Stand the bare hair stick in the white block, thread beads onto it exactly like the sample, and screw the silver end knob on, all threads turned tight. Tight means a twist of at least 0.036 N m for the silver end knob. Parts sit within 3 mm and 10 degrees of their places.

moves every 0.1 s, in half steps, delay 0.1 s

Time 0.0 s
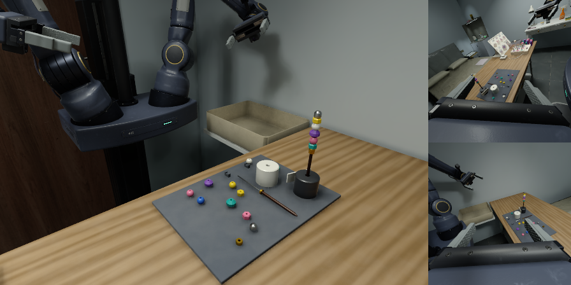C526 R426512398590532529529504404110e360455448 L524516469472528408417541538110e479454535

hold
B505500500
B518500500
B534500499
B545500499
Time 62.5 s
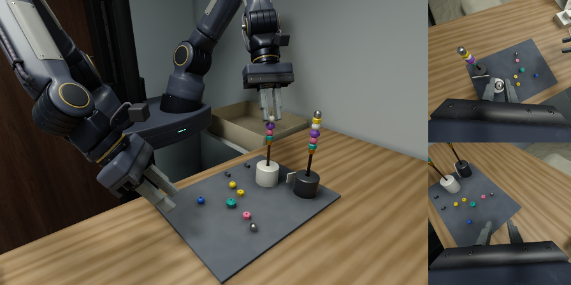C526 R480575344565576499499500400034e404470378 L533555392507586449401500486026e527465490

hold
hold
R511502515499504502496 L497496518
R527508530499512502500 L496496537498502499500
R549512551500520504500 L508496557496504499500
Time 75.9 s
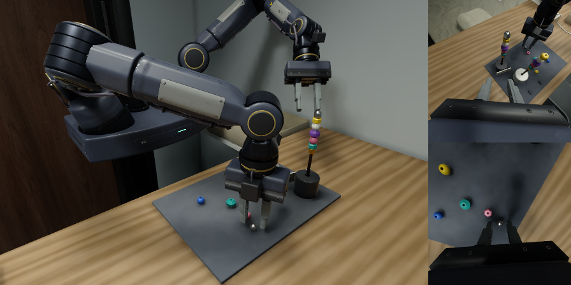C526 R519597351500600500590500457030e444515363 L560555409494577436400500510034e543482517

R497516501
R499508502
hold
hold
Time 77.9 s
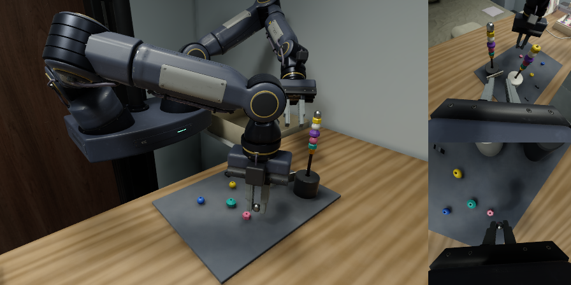C526 R520587354501600500595499468015e444511364 L549566406488563423401500516024e551495522

R519436539500460500500 L430560475466510506500
R519438539500460500500 L442548471471508504500
R518438537500462500500 L458530465482504502500
R517438539500460500500 L468520455
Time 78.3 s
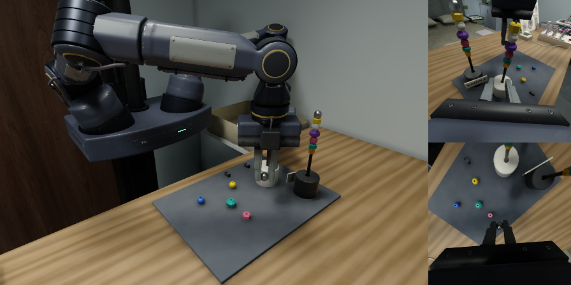C526 R525574362501600500600499497015e446505367 L536578400480543412402500522024e559520524

R517440539500462500500 L480510456
R521444540500460500500 L489504462
R520452542500460500500 L493500478
R517460539500460500500
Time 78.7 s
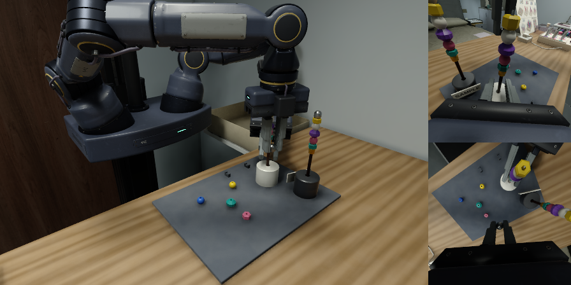C526 R530562370501600500597499525015e450501372 L533580392480542411403500522024e562521512

R515466534500462500500
R517470534500462500500
R516474536498462499500
R518474537498460499500
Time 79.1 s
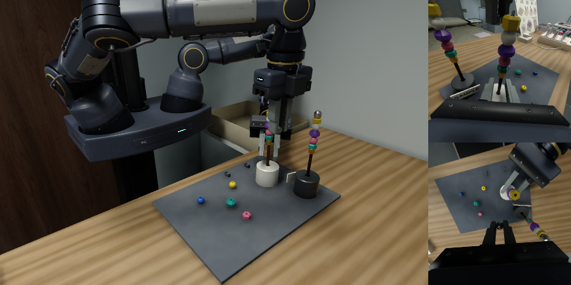C526 R534555378500600500586500552015e454500376 L533581391480542411402500522024e562520511

R516474536500462500500
R518476537500460500500
R514478535500462500500
R510480534500464500500
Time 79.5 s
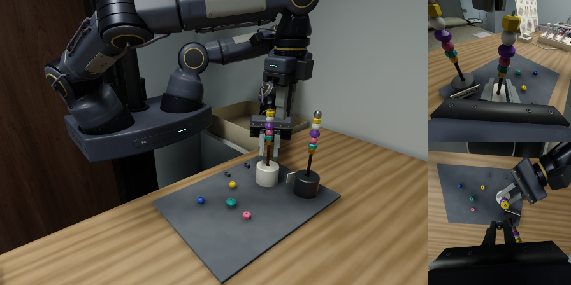C526 R538550385500600500567500574015e459499381 L533580391480542411402500522024e562520511

R500486528500474500500
R491492524500484500500
R482496519
R478498517
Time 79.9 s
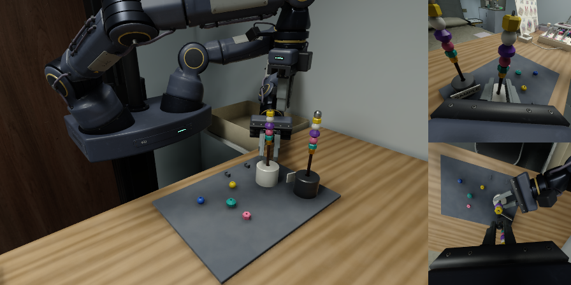C526 R538548391500600500554500584015e461498384 L533580391480542411402500522024e562520510

R485498511
hold
R497498501
L498498499500500500476
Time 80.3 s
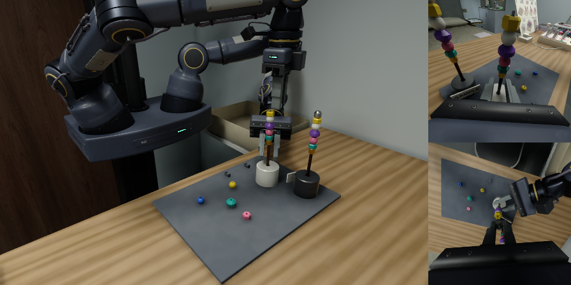C526 R536548393500600500554500584015e458497383 L533580391480542411402500522024e562520510

hold
hold
hold
hold
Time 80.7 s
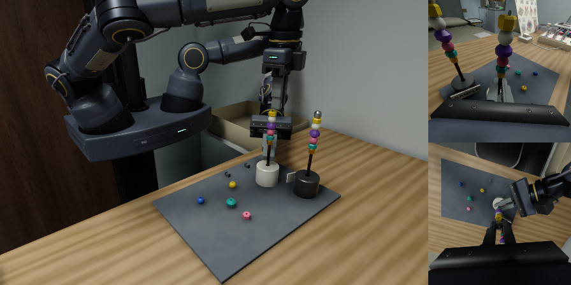C526 R536548393500600500554500584015e458497383 L533580391480542411402500522006e562520510

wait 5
R495498502
R490500503
R488500504
R488500504
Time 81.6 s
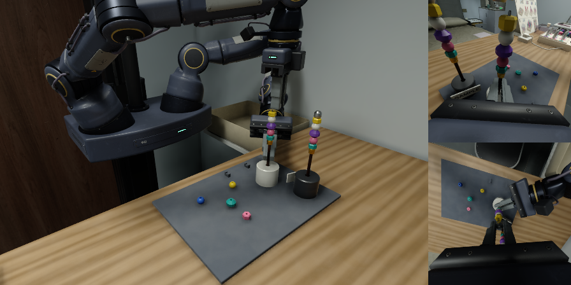C526 R535548393500600500554500584015e457497382 L533580391480542411402500522005e562520510

R490500505
R490500505
R490502505
hold
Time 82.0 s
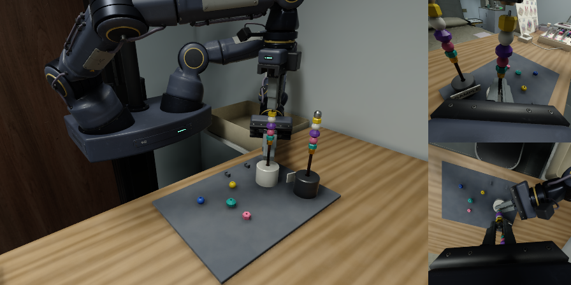C526 R534548394500600500554500584015e456496381 L533580391480542411402500522005e562520510

R496502500
R497504501
R497504501
R497504501
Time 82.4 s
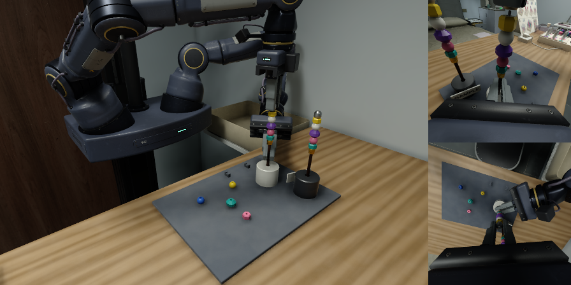C526 R533549394500600500554500584015e456496380 L533580391480542411402500522005e562520510

hold
R497498501
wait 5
R496498499501506498500
R496498499501542498500
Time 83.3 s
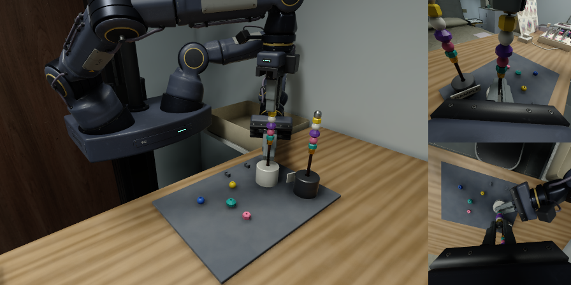C526 R533549394500600500554500584015e456496381 L533580391480542411402500522005e562520511

R496498499500582500500
R497498501500604500500
R497498501498606499500
R497498501498606499500
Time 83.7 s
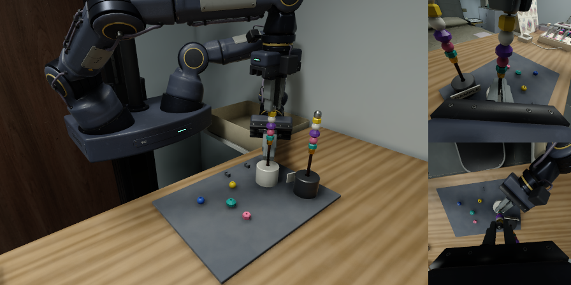C526 R533549394500600500588500548015e456495381 L533580391480542412403500522005e562520510

R496498500500608500500
R496498499500608500500
R496498499500606500500
R497498501500606500500
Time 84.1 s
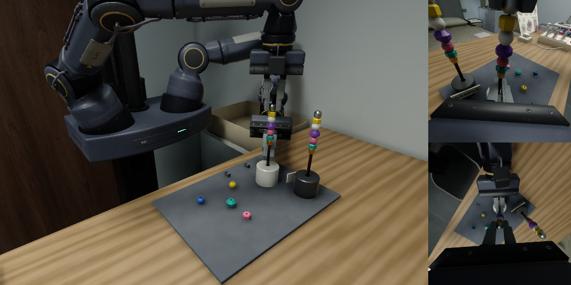C526 R533549394500600499596500472015e455492383 L533580391480542412403501522005e562519510

R497498501500608500500
R497498501500606500500
R496498500500606500500
R496498500498606499500
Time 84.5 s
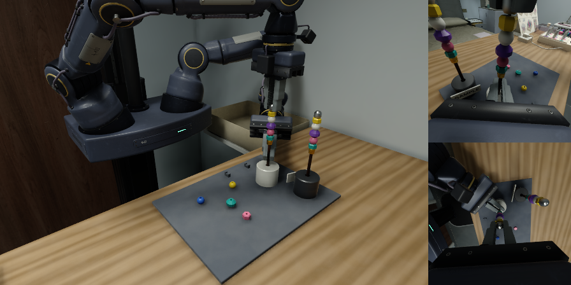C526 R533549394499600500549500413015e455489386 L533580391480542411402500522005e562520510

R496498500498610499500e500482517
R497498501500608500500
R497498501500608500500
R497498501500606500500
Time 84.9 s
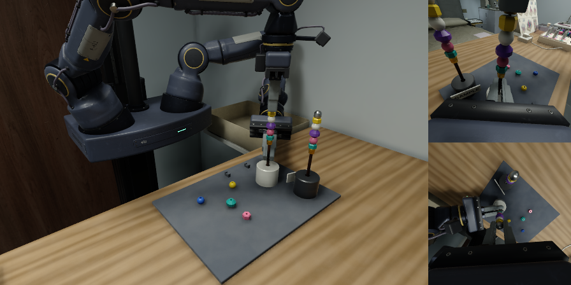C526 R533549394499600500473500404015e455486389 L533580391480542411403501522005e562520510

R497498501500606500500
R496498500500606500500
R496498500500608500500
R497498501500608500500
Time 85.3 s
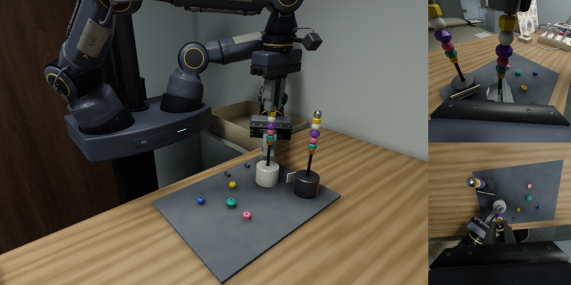C526 R533549394500600501413500450015e455483391 L533580391480542411403500522005e562520511

R497498501499608502500e503498510
R497498501500606500500e503506497
R497498501500608500500
R496498500500606500500e502500501
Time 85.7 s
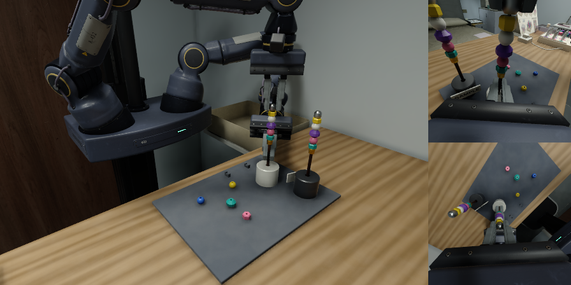C526 R533549394500600500403500526015e455482393 L533580391480541411402500522005e562520511

R497498501500606500500
R497500501500608500500
R497498501500600500500
R497498501500562500500
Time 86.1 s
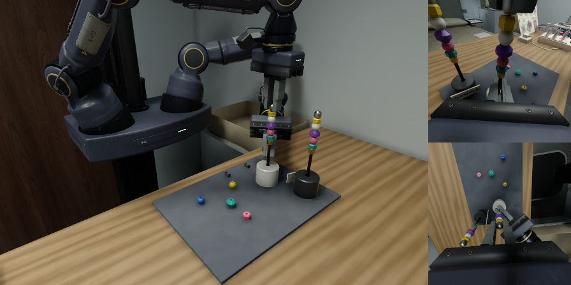C526 R533549394500600500450500587015e455481395 L533580391480542411402500522005e562520511

R497498501500524500500
hold
hold
R496498500501500498510
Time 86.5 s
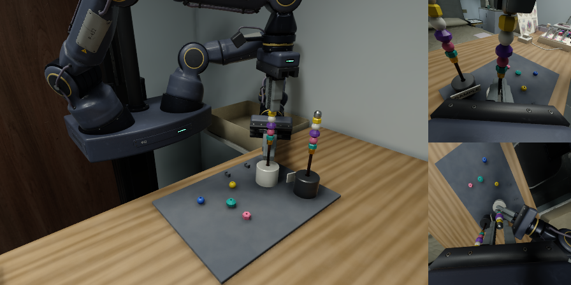C526 R533549394500600500476500597015e455480396 L533580391480541411402500522005e562520511

R496498500501500498509
hold
hold
R498498499
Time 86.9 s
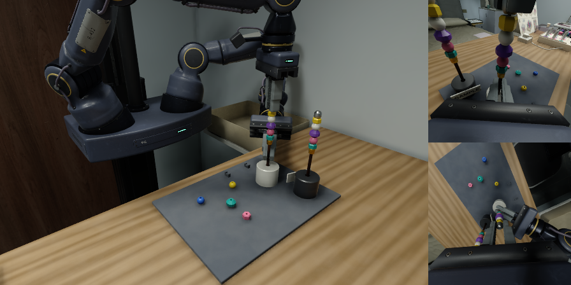C526 R533549394501600500476500597021e455480396 L533580391480542411402500522005e562520511

hold
R498500499500494500500
R497500501500458500500
R496498500500418500500
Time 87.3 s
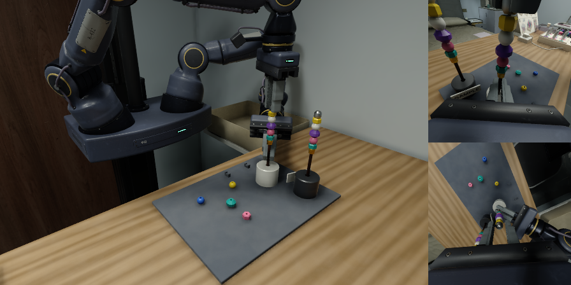C526 R533549394501600500475500597024e455480396 L533580391480542411402500522005e562520510

R496498499500396500500
R498498499500392500500
R497500501500394500500
R496498500498394499500
